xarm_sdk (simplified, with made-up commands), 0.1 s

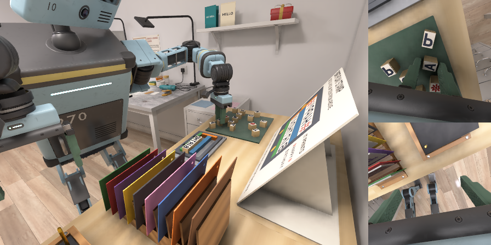R 406 -158 161, -1 0 -100, 0 -100 0, 110. L 327 477 36, -1 -1 -100, -92 40 0, 33. Base. Camera 785 -124 366, -70 59 -41, 67 74 -7
right.set_servo_cartesian([406.0, -158.4, 161.4, 179.9, 0.3, 0.0])
right.set_gripper_position(850)
left.set_servo_cartesian([326.5, 476.8, 35.5, 179.7, -0.5, -113.7])
left.set_gripper_position(253)
base.move(0.0, 0.0, 0.0)

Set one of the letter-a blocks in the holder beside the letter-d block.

left.set_servo_cartesian([326.7, 476.8, 35.9, 179.8, -0.5, -113.7])
left.set_gripper_position(111)
